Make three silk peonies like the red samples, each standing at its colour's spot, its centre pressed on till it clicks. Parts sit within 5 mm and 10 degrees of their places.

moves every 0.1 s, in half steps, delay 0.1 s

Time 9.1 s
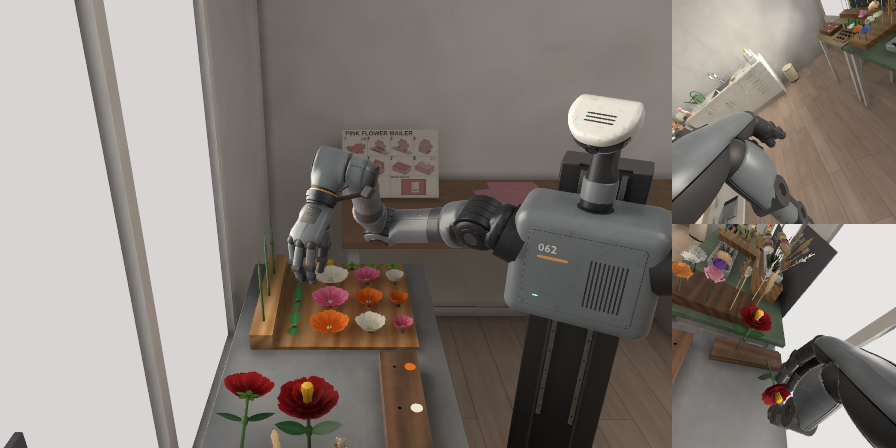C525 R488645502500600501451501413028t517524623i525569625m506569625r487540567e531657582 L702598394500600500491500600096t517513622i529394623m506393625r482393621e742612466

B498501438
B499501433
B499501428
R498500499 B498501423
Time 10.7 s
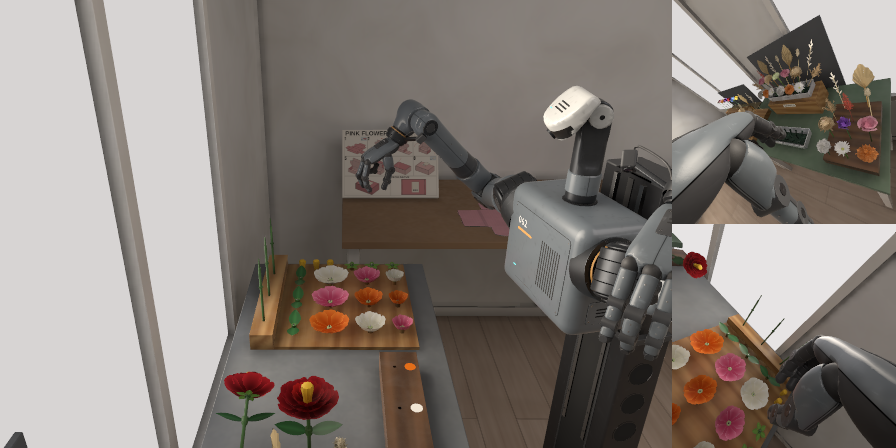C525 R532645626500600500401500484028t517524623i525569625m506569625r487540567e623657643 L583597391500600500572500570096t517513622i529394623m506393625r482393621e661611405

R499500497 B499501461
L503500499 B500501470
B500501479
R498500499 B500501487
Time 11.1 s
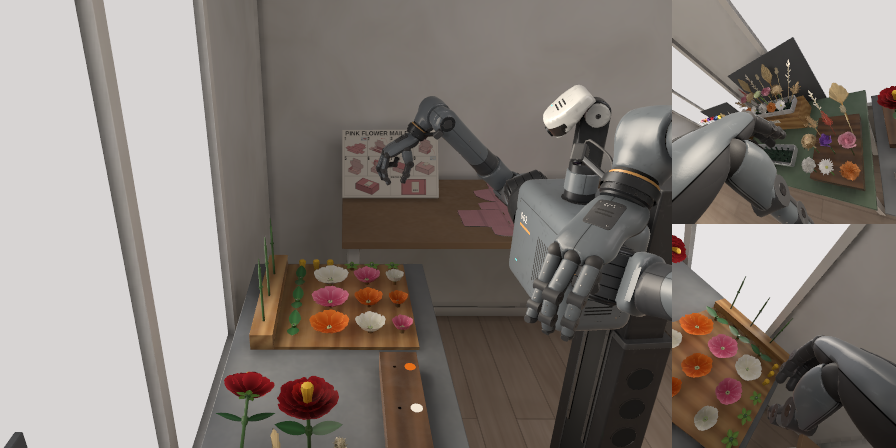C525 R544645636500600500400500494028t517524623i525569625m506569625r487540567e633657644 L570597398500600500578500562096t517513622i529394623m506393625r482393621e651612403

R496500498 L501500498
hold
hold
hold
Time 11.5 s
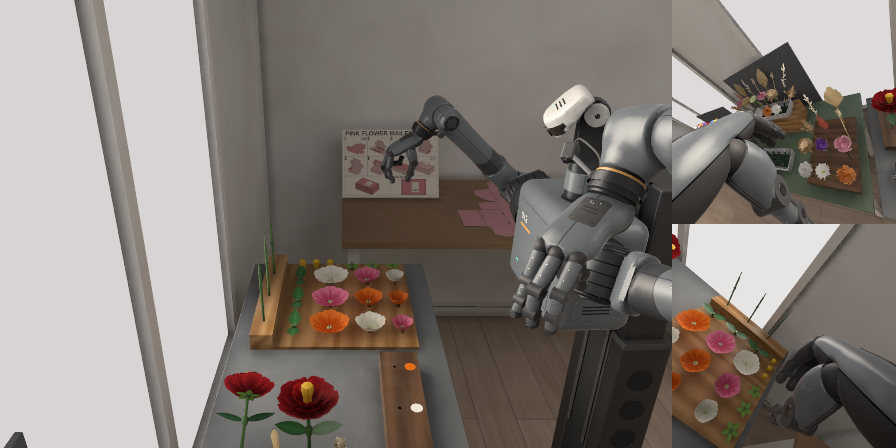C525 R546645638500600500400500496028t517524623i525569625m506569625r487540567e636657644 L568597399500600500580500560096t517513622i529394623m506393625r482393621e649612403

hold
B500500500
R498500499
R494500495499498502500
R486502487497496501500e486502502
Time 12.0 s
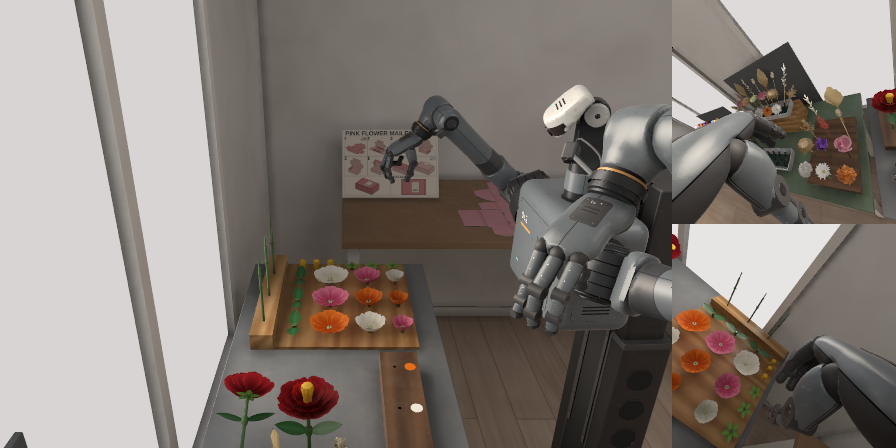C525 R546645637500600500400500496028t517524623i525569625m506569625r487540567e636657644 L568597399500600500580500560096t517513622i529394623m506393625r482393621e649612403

R476502480496494500500e476504504
R466502470493492501500e467504504
R456502461492488503500e460504505
R452500452492486503500e455504505
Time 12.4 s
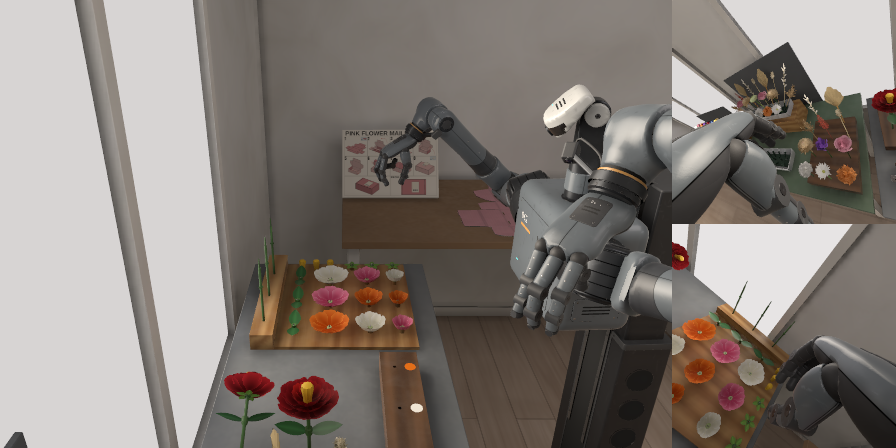C525 R539645631500600495401499489028t517524623i525569625m506569625r487540567e629657645 L568597399500600500580500560096t517513622i529394623m506393625r482393621e649612403

R447498444492484503500e446500505
R444496437492484503500e441498503
R441494429492482503500e435494502
R441490425492482503500e431488500
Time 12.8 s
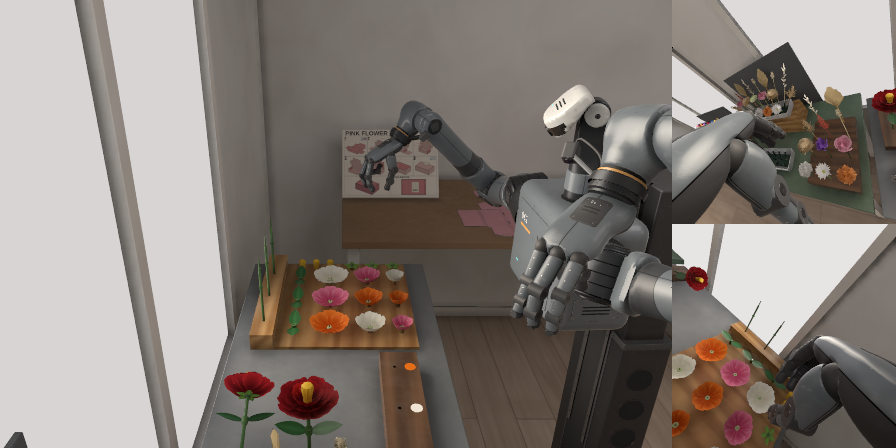C525 R528645619499600490402497479028t517524623i525569625m506569625r487540567e620657646 L568597399500600500580500560096t517513622i529394623m506393625r482393621e649612403

R442488421495482502500e428482498
R445486416496482500500e428476497
R450484416497484501500e432472494
R452482415499484502500e435466493
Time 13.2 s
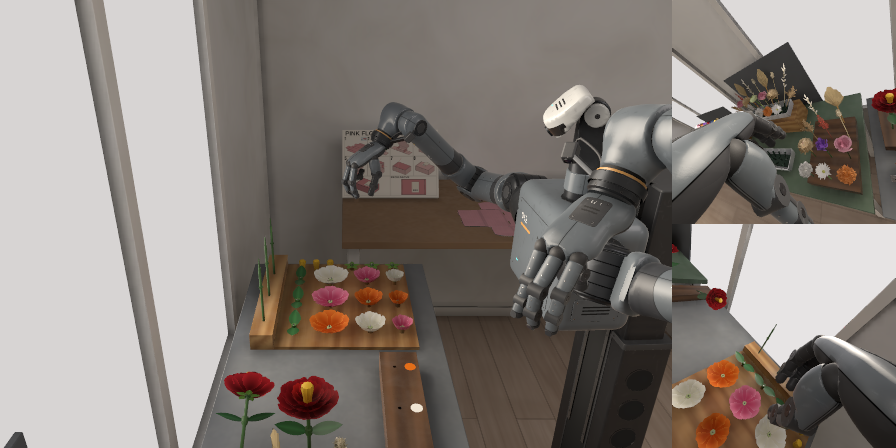C525 R516642602501599487406497466028t517524623i525569625m506569625r487540567e605653645 L568597399500600500580500560096t517513622i529394623m506393625r482393621e649612403

R456482421500486500500
R460482427503490499500
R463482433504492500500e450450489
R466482441504494500500e457446488
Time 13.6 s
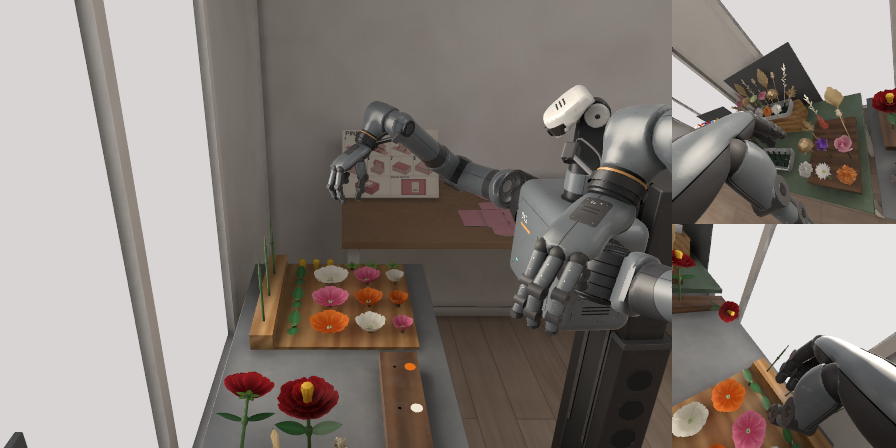C525 R506638584503599490410499457028t517524623i525569625m506569625r487540567e588641643 L568597399500600500580500560096t517513622i529394623m506393625r482393621e649612403

R470480452504496500500e467446491
R474480461505500503500e471446491
R476482471505502503500e480448490 Le502500501
R476480480505504503500e488446492
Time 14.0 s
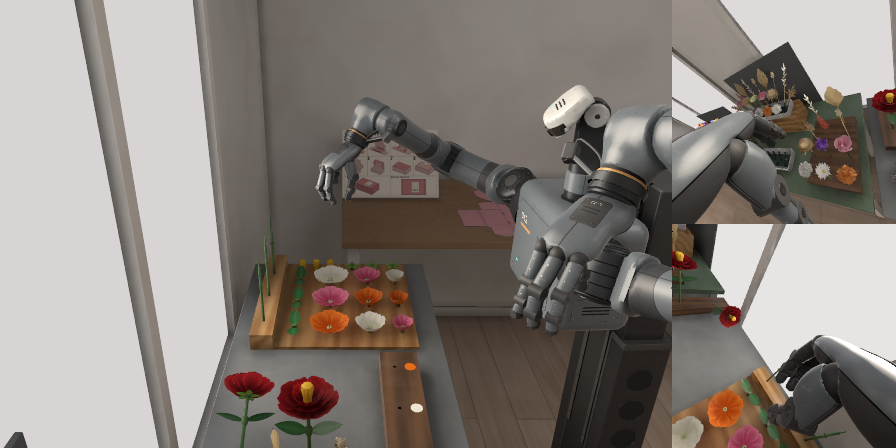C525 R500634575503600495410501456028t517524623i525569625m506569625r487540567e582629640 L568597399500600500580500560096t517513622i529394623m506393625r482393621e649611403

R477482487505506503500e491450491
R481482493505508503500e496458494
R482482500504508502500e497458492
R483482503503506504500e503462495
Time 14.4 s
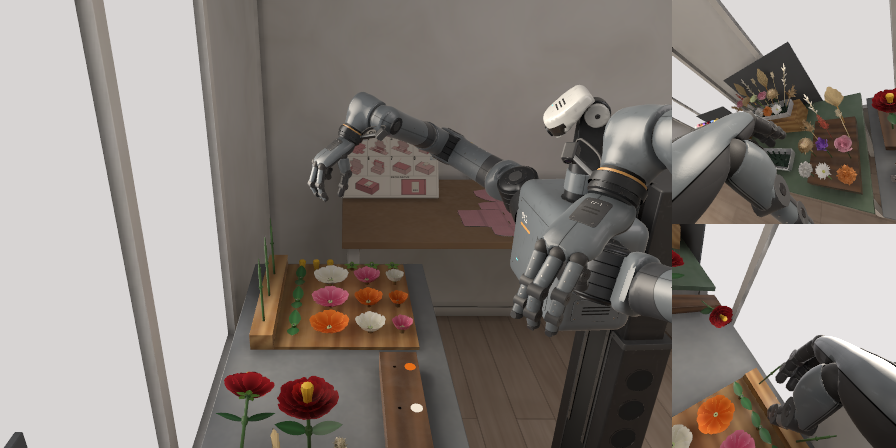C525 R496630574502600498408501461028t517524623i525569625m506569625r487540567e580619638 L568597399500600500580500560096t517513622i529394623m506393625r482393621e649611403

R488484506503506504500e503468495
R490486506501506503500e504476497
R493490505501506503500e504480497
R493492505e502484496
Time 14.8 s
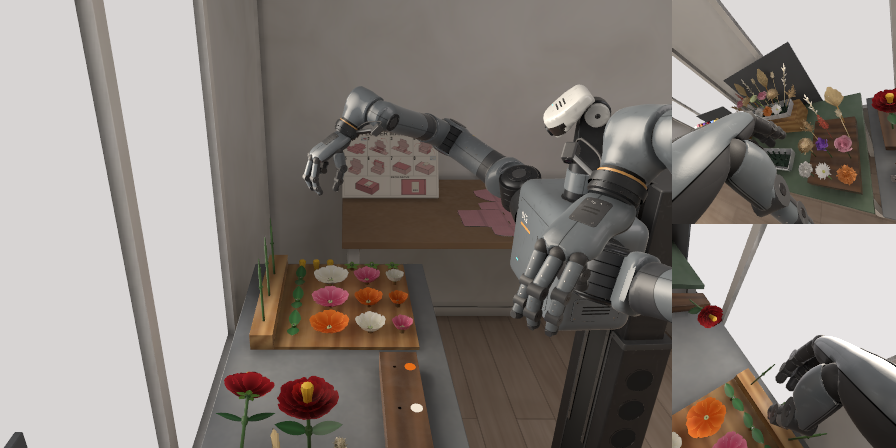C525 R494627575500600499406500465028t517524623i525569625m506569625r487540567e580614638 L568597399500600500580500560096t517513622i529394623m506393625r482393621e649611403

R496494505500502500500e501492498
R499498502500502500500
R500500500
hold
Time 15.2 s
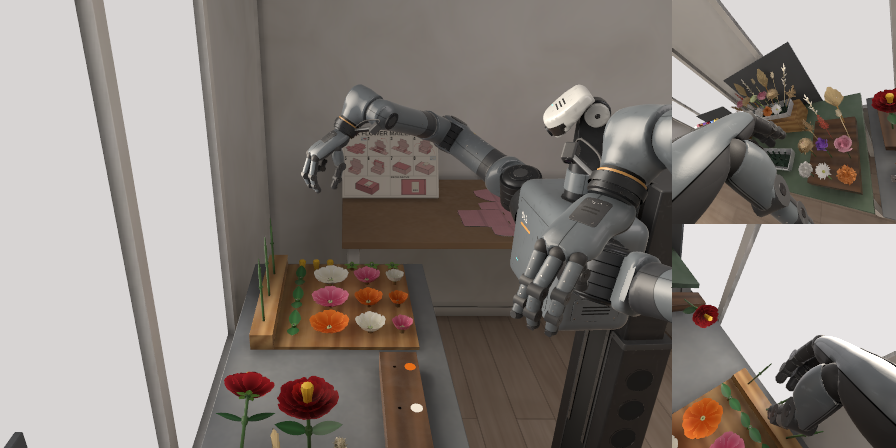C525 R493626576500600500406500467028t517524623i525569625m506569625r487540567e581612637 L568597399500600500580500560096t517513622i529394623m506393625r482393621e649611403

hold
R500504500 L500504500
R500516500e502516501 L500518500e498520499
R500534500e500534500 L500534500e496538498
R500546500e500546500 L500546500e500546500
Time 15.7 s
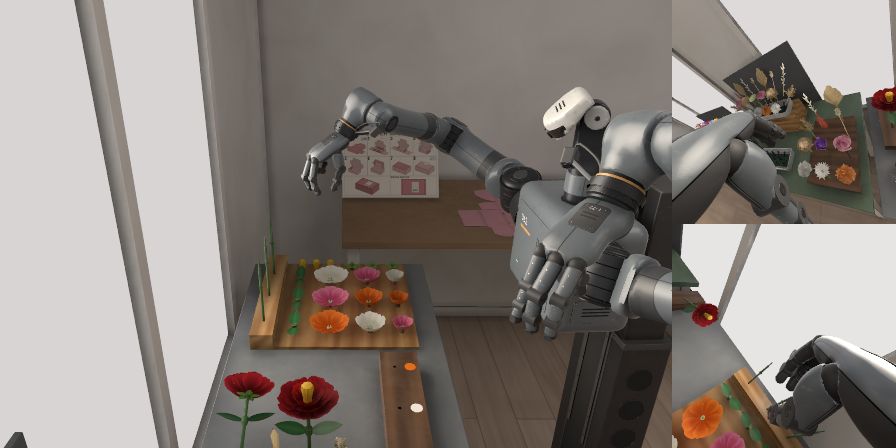C525 R493629576500600500406500467028t517524623i525569625m506569625r487540567e581613638 L568600399500600500580500560096t517513622i529394623m506393625r482393621e649613403

R500550500e502546501 L500550500e504546502
R500546500e502544501 L500546500e502544501
R500536500e498542499 L502534501e495540497
R500518500e496526498 L500518500e496526498
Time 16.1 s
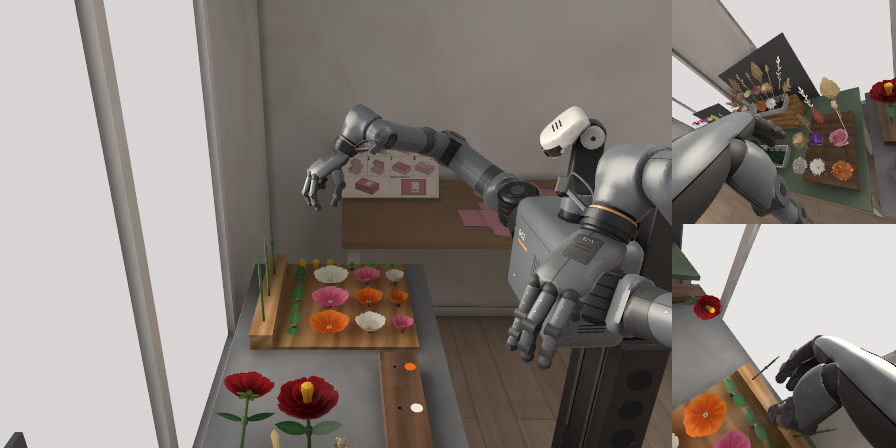C525 R493640576500600500406500467028t517524623i525569625m506569625r487540567e581625638 L568611399500600500580500560096t517513622i529394623m506393625r482393621e649625403

hold
L500500500
hold
hold
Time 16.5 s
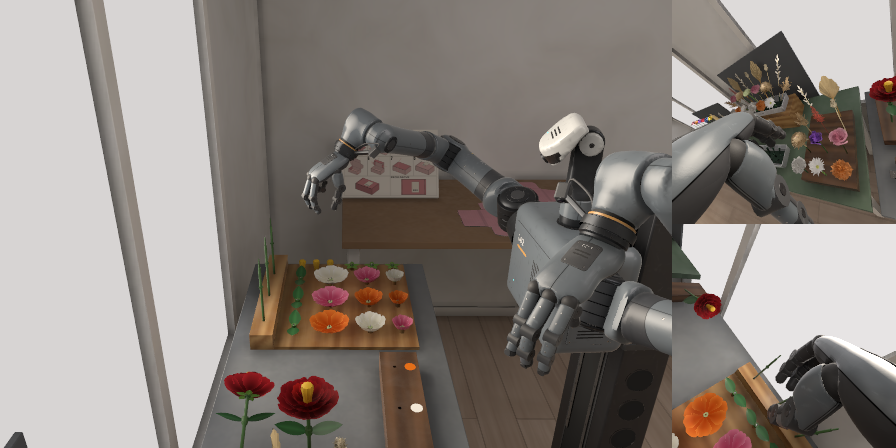C525 R493641576500600500406500466028t517524623i525569625m506569625r487540567e581626637 L568612399500600500580500560096t517513622i529394623m506393625r482393621e649626403

R490506497
R477512493
R456522485500502500500
R436532480500504500500
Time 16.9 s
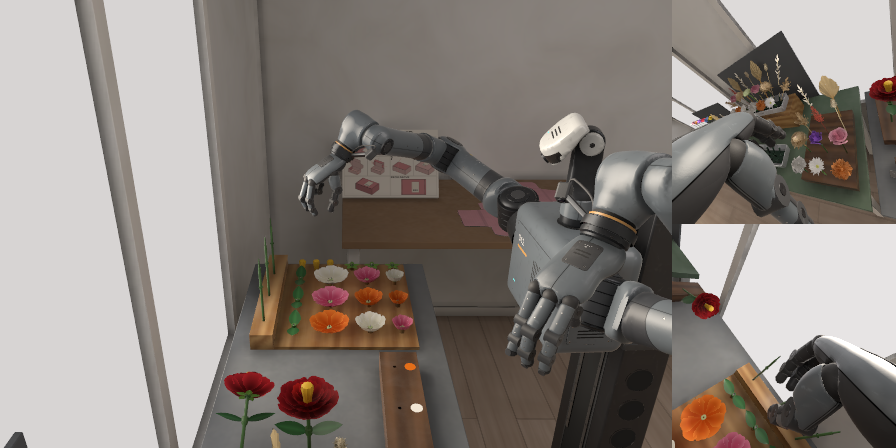C525 R488643574500600500406500467028t517524623i525569625m506569625r487540567e576628635 L568612399500600500580500560096t517513622i529394623m506393625r482393621e649626403

R422540478500504500500
R414544476500506500500
R411544473500506500500
R413542474502506501500
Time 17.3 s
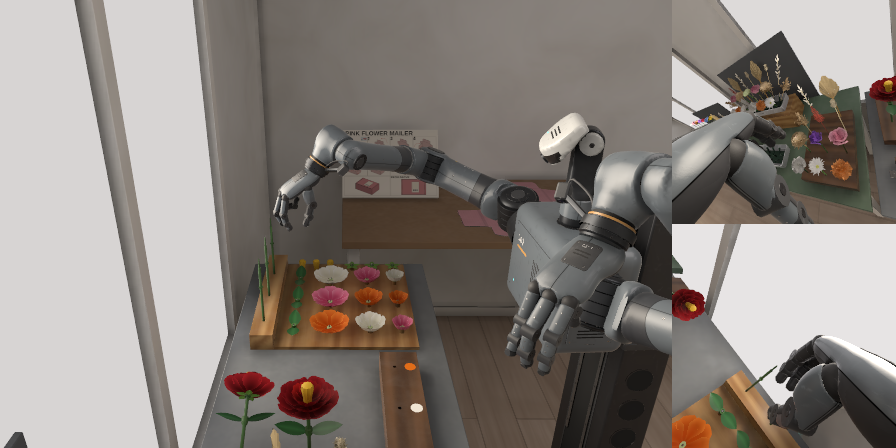C525 R470652569501600500404501471028t517524623i525569625m506569625r487540567e563633626 L568612399500600500580500560096t517513622i529394623m506393625r482393621e649626403

R420540477501506503500
R430536480501506503500
R443528484e468504456
R455520487
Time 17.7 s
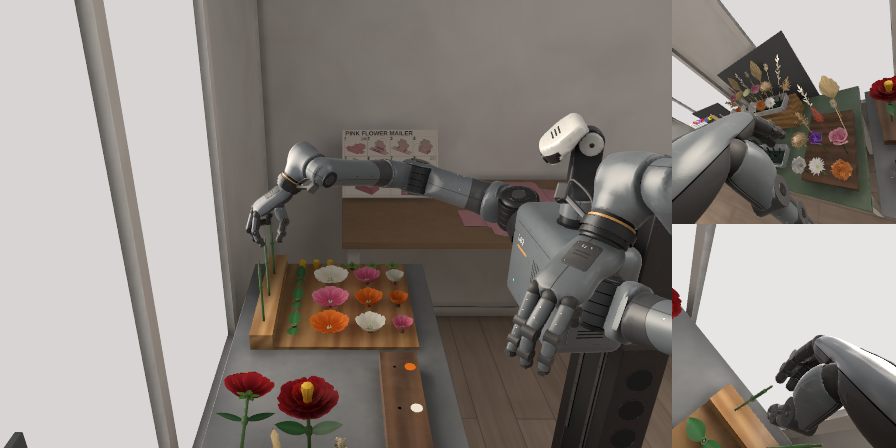C525 R456659564501600501403501474028t517524623i525569625m506569625r487540567e555636616 L568612399500600500580500560096t517513622i529394623m506393625r482393621e649626403

R470512492
R483508494
R492504498
R497502501500502500500
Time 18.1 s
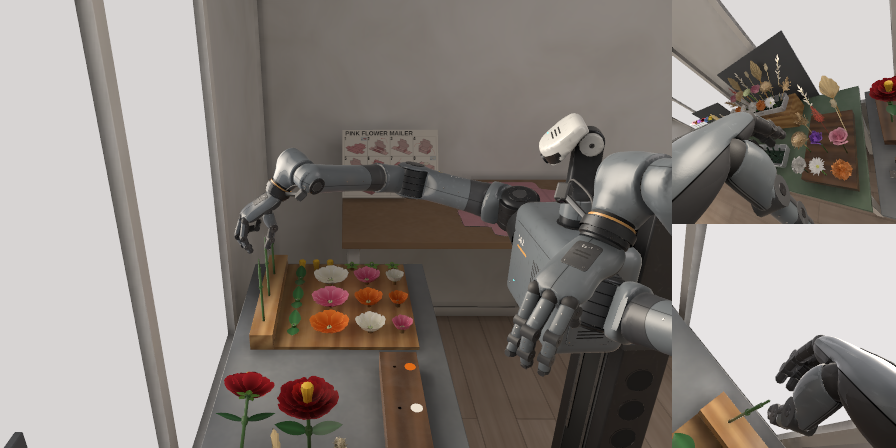C525 R450661563500600501403501474028t517524623i525569625m506569625r487540567e551636610 L568612399500600500580500560096t517513622i529394623m506393625r482393621e649626403

hold
hold
R500512500
R500526500
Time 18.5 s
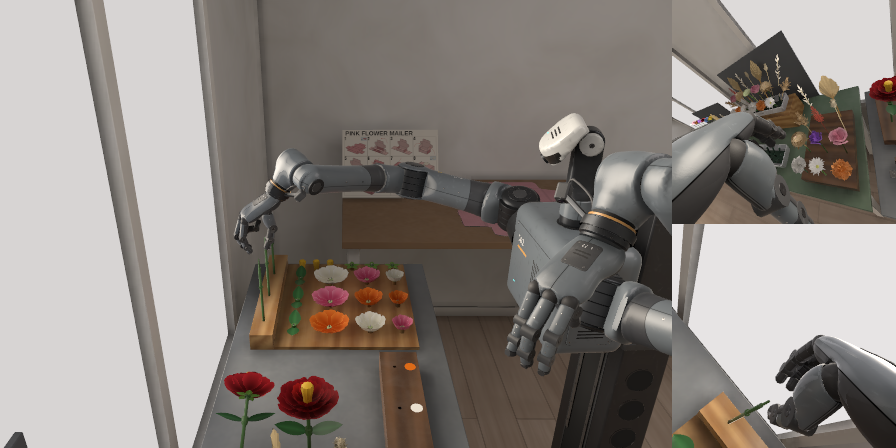C525 R450662563500600501403501475028t517524623i525569625m506569625r487540567e551636610 L568612399500600500580500560096t517513622i529394623m506393625r482393621e649626403

R502538501
R502542501
R500544500
R500540500
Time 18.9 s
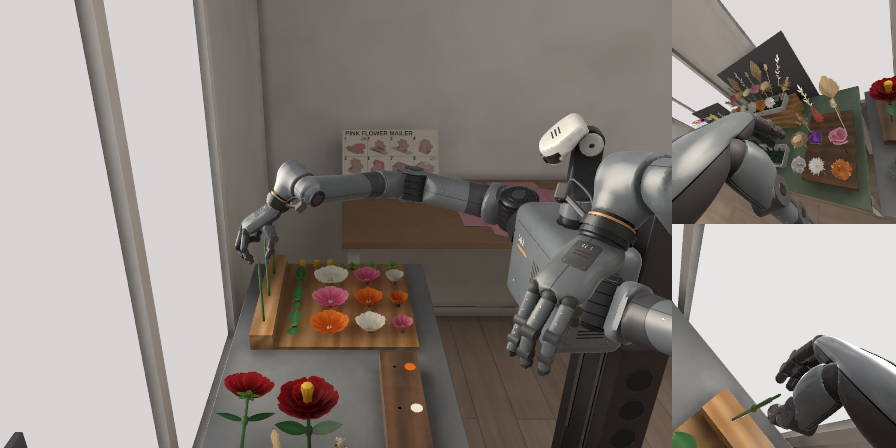C525 R450670563501600501403501475028t517524623i525569625m506569625r487540567e551640611 L568612399500600500580500560096t517513622i529394623m506393625r482393621e649626403

R501540498
R500536500t500503500i500496500m500497500
R500530500t500505500i499494500m500495500
R500520500t500505500m500495500
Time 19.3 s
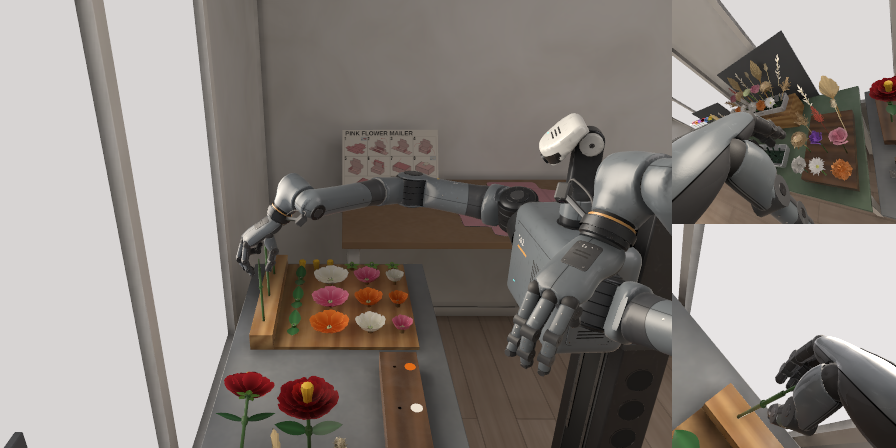C525 R450678563501600501403501475025t517526623i525567625m506568625r487540567e552644612 L568612399500600500580500560096t517513622i529394623m506393625r482393621e649626403

Rt500504500i499494500m500495500
Rt500504500i499494500m500495500
R502500501t500504500i499494500m500495500
Rt500504500i499493500m500495500
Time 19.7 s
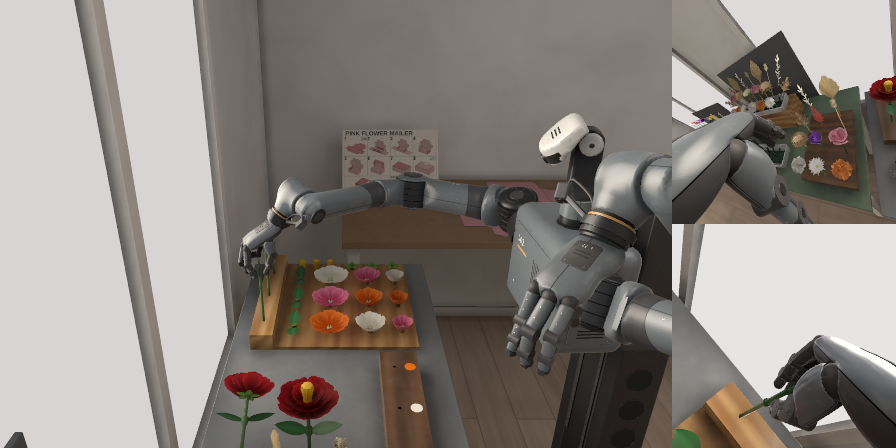C525 R450680563501600501403501475013t517531624i525560625m506561625r487540567e552645612 L568612399500600500580500560096t517513622i529394623m506393625r482393621e649626403

R500500500t500504500i499493500m500495500
Rt500504500m500495500
Rt500504500i500496499m500495500
Rm500495500
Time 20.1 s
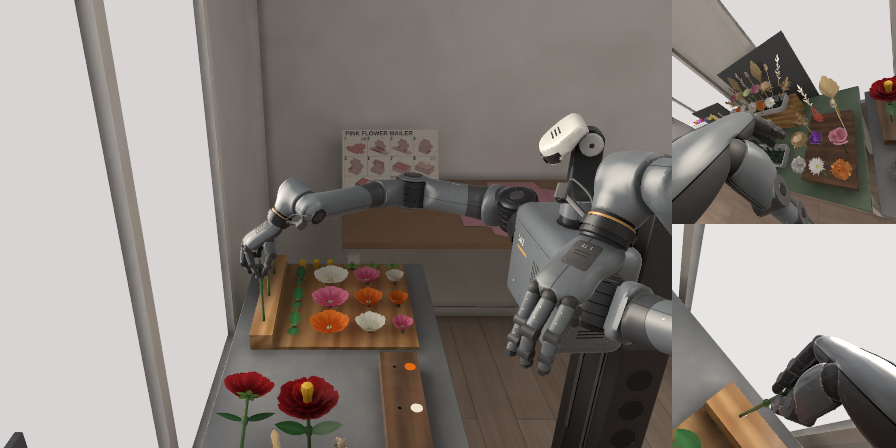C525 R450680563501600501403501475002t517535624i524553625m506555625r487540567e552645612 L568612399500600500580500560096t517513622i529394623m506393625r482393621e649626403

Rt501503499i500496499m500499499r500500499
Rr500500497
Rt501504499i500495499m500499499
Rr500500497
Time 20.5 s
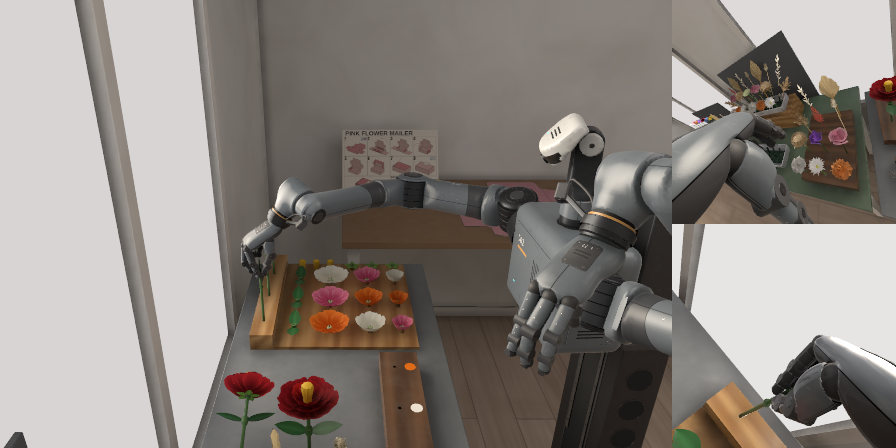C525 R450680563500600501403501475000t517537623i524551625m506553624r487540564e552645612 L568612399500600500580500560096t517513622i529394623m506393625r482393621e649626403

R500498500r500500498
R500492500i500496499r500501498
R500482500t500504499r500501498
R500470500
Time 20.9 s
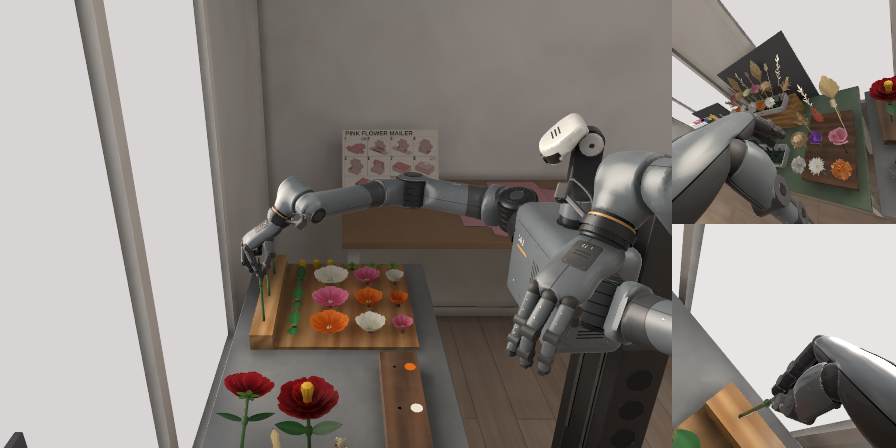C525 R450678562500600501403501475000t517537624i524549625m506552624r487541562e552644612 L568612399500600500580500560096t517513622i529394623m506393625r482393621e649626403

R502462501e502480501
R500456500e501476498
R500456500
R500462500
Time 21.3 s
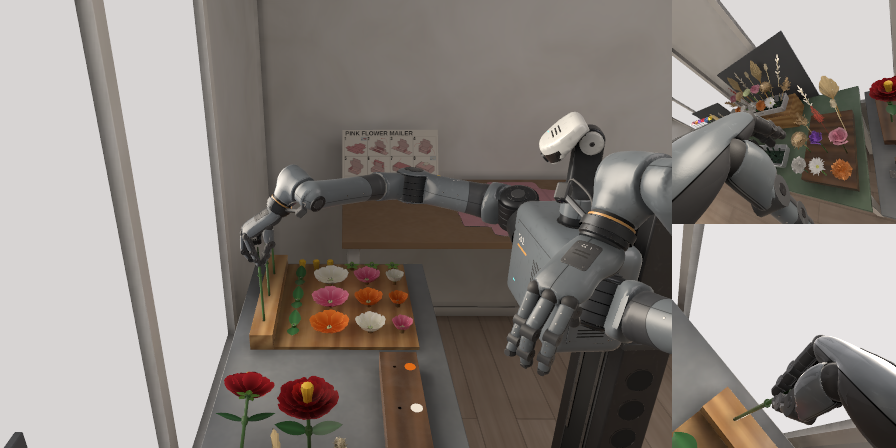C525 R450670563500600501403501475000t516537623i524549624m506553624r487541561e551640611 L568612399500600500580500560096t517513622i529394623m506393625r482393621e649626403

R500466500
R500474500
R500484500
R500492500
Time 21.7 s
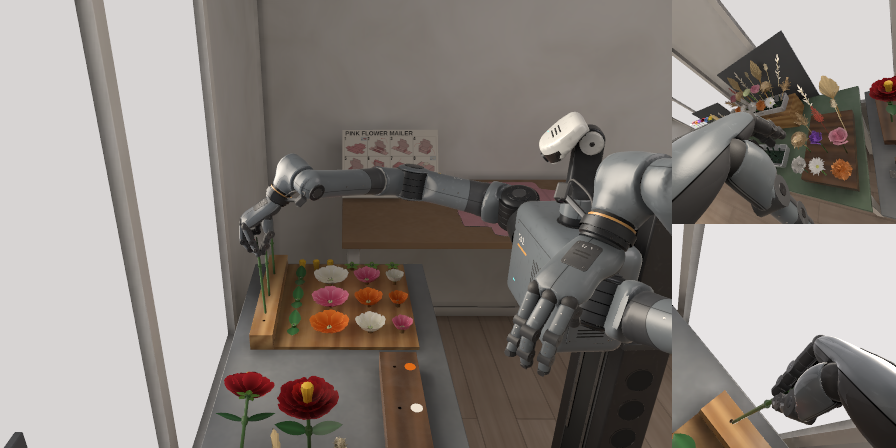C525 R450664562500600501403501475000t516537623i524549624m506553624r487541561e551638611 L568612399500600500580500560096t517513622i529394623m506393625r482393621e649626403

hold
hold
hold
R507500490
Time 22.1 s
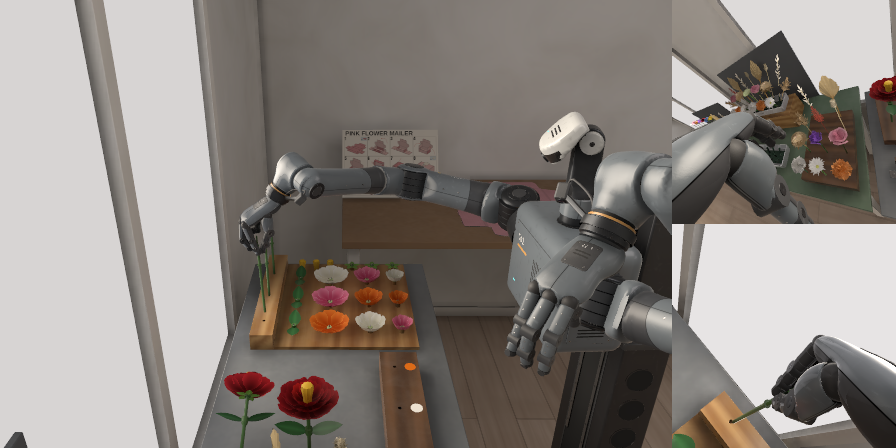C525 R450664562500600501403501475000t516537623i524549624m506553624r487541561e551638610 L568612399500600500580500560096t517513622i529394623m506393625r482393621e649626403

R518500476
R533498454
R545496433
R556496416e499494497
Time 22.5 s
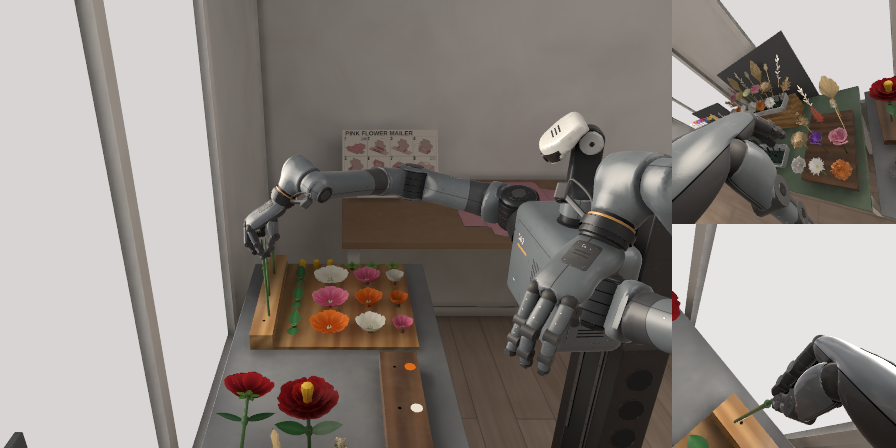C525 R455664555500600501403501475000t516537623i524549624m506553624r487541561e551638611 L568612399500600500580500560096t517513622i529394623m506393625r482393621e649626403

R560496411e498492495
R562496408t501504499i500497499e494496488
R563496406t501505499e490494480
R562498408r500500499
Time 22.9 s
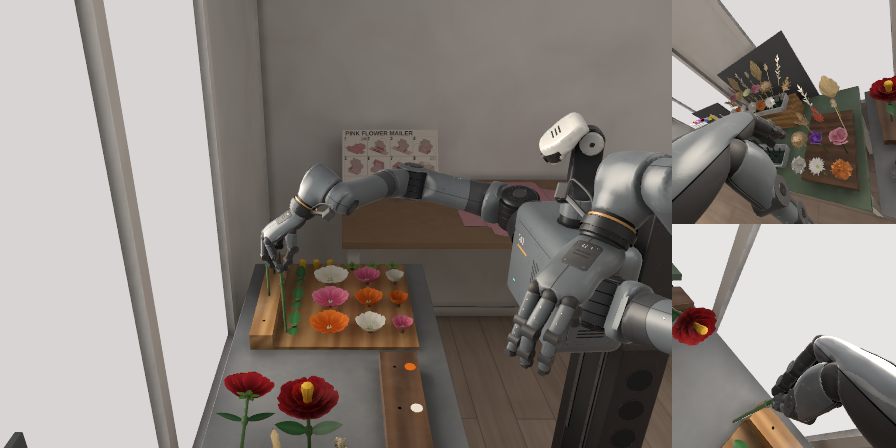C525 R468663536500600501403500475000t516537623i524549624m506553624r487541561e551637610 L568612399500600500580500560096t517513622i529394623m506393625r482393621e649626403

R562496408m500498499
R561494410
R564496409498498499500
R563496410
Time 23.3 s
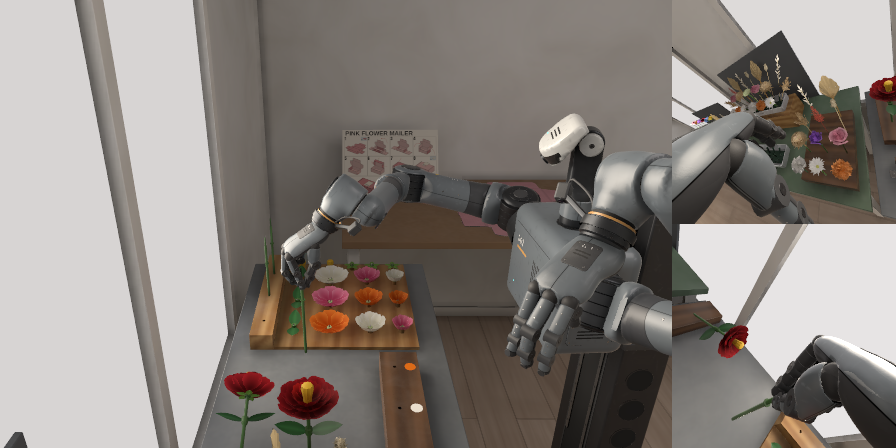C525 R482662517500600501403500475000t516538624i524548624m506553624r487541560e548636603 L568612399500600500580500560096t517513622i529394623m506393625r482393621e649626403

R562496408t501504499
R562498408e485484439
R561498410
R563496410
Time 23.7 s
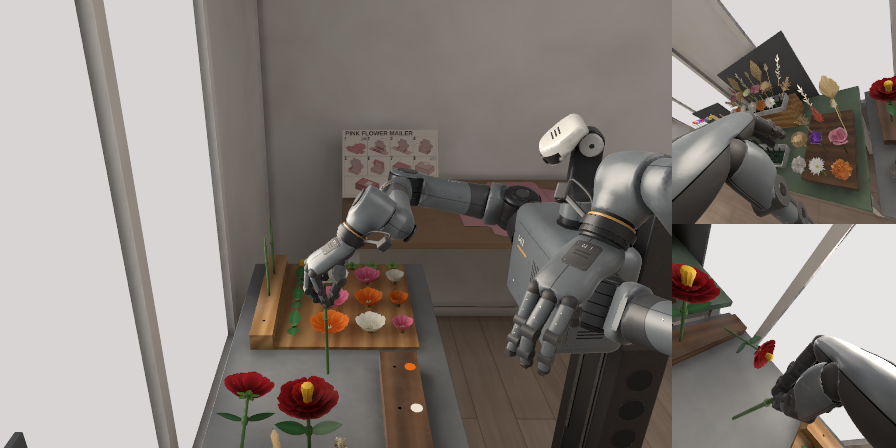C525 R497662495500600500403500474000t517538624i524548624m506553624r487541560e543634588 L568612399500600500580500560096t517513622i529394623m506393625r482393621e649626403

R563496410
R561496410
R562496408
R561496410
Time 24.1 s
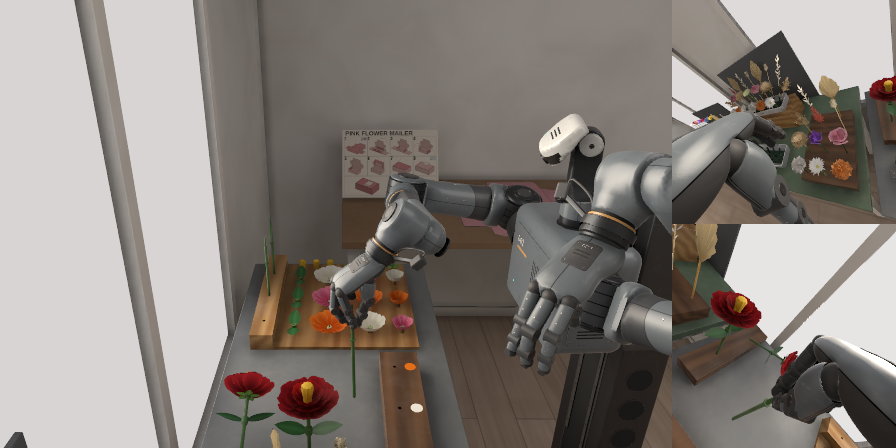C525 R509661477500600500403500474000t517538624i524548624m506553624r487541560e542632576 L568612399500600500580500560096t517513622i529394623m506393625r482393621e649626403

R561496410e512482415
R559496413e518480417
R557498419
R548498432r500500501
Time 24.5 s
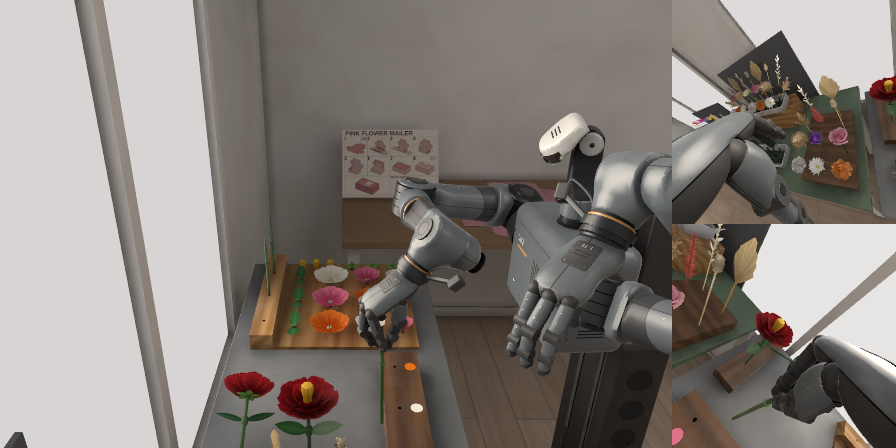C525 R524660456500600501403500474000t517538624i524548624m506553624r487541560e546628553 L568612399500600500580500560096t517513622i529394623m506393625r482393621e649626403

R537498447
R526498464
R518502476
R508506488
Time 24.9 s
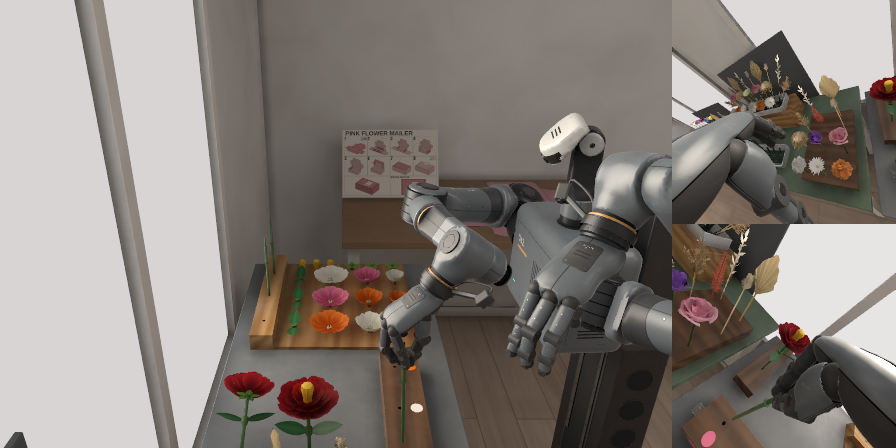C525 R530660447500600500403500474000t517538624i524548624m506553624r487541561e550627544 L568612399500600500580500560096t517513622i529394623m506393625r482393621e649626403

R503510495
R500510500
R499512502
R499512502
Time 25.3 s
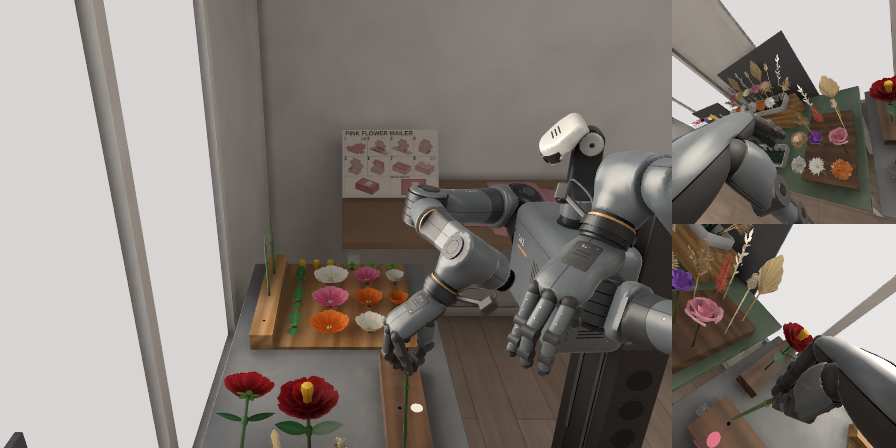C525 R530663447500600500403500474000t517538624i524548624m506553624r487541561e550628544 L568612399500600500580500560096t517513622i529394623m506393625r482393621e649626403

R500510500
R502510501
R502508501
R500504500
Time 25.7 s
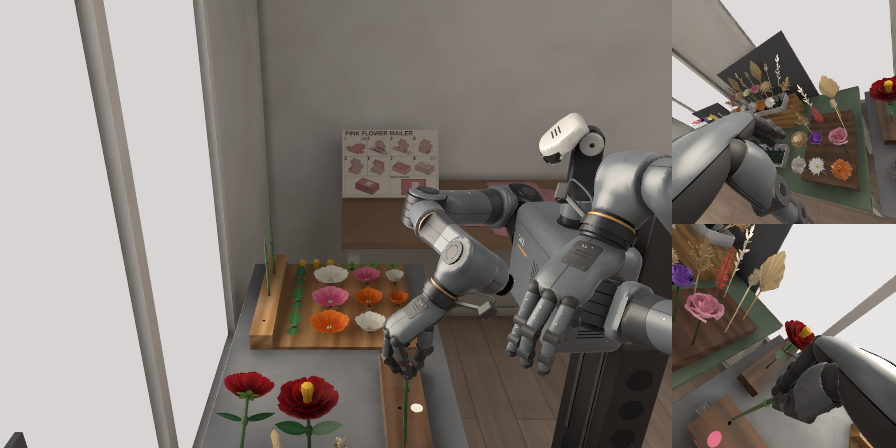C525 R530665447500600500403500474000t517538624i524548624m506553624r487541561e550629544 L568612399500600500580500560096t517513622i529394623m506393625r482393621e649626403

hold
hold
R505504503
R510510503
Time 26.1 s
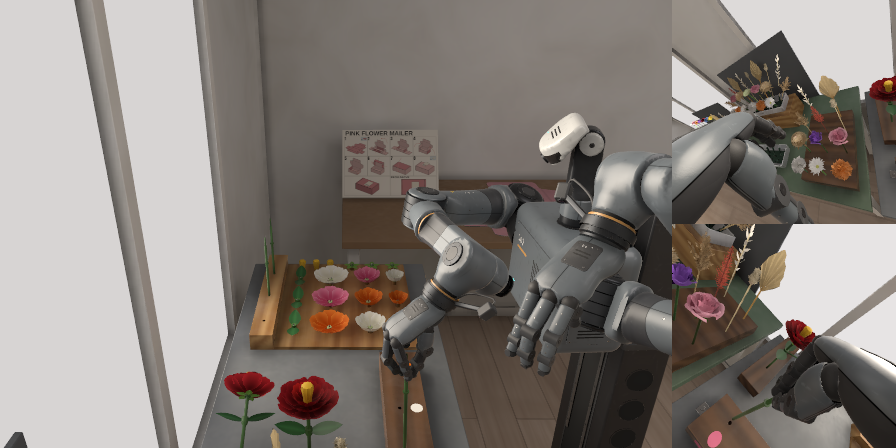C525 R530665447500600500403500474000t517538624i524548624m506553624r487541561e550630544 L568612399500600500580500560096t517513622i529394623m506393625r482393621e649626403

R508512502
R505510503
R502510501
R499510502
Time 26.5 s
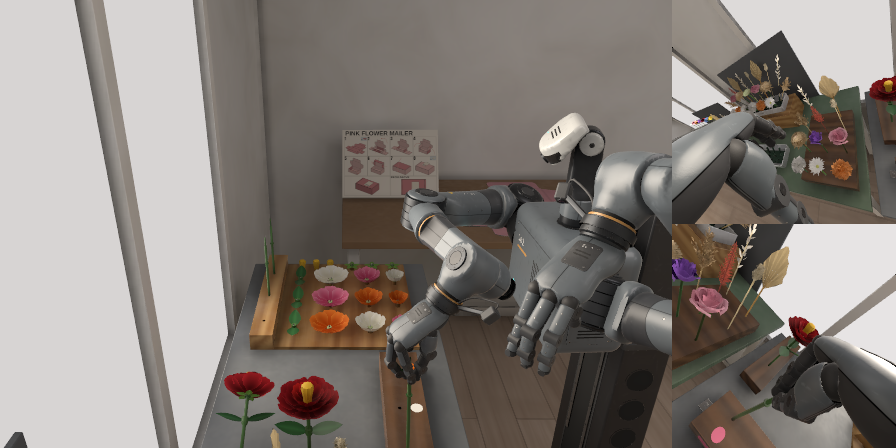C525 R532668447500600500403500474000t517538624i524548624m506553624r487541561e549631545 L568612399500600500580500560096t517513622i529394623m506393625r482393621e649626403

R497510501
R497508501
R499508502
R499506502
